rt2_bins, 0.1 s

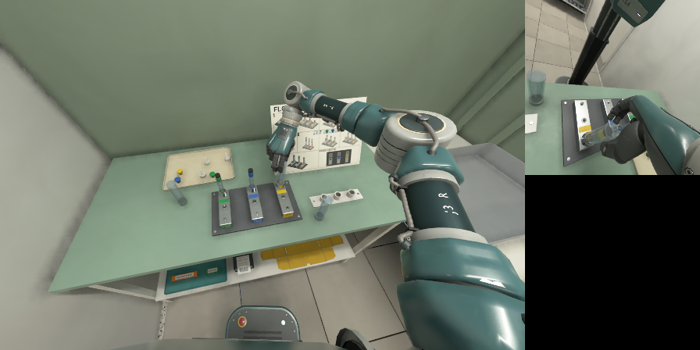R 563 -63 1022, 1 0 -100, -87 49 0, 40, tips 15 19 124, 24 74 125, 7 74 125, -10 40 66, -22 39 60. Base. Camera 132 -1 1476, 64 1 -77, 2 -100 0

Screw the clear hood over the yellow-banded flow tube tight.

0 128 128 128 128 129 168 149 128 128 128 128 128 128 128 128 128 128 128 128 128 128 128 128 128 128
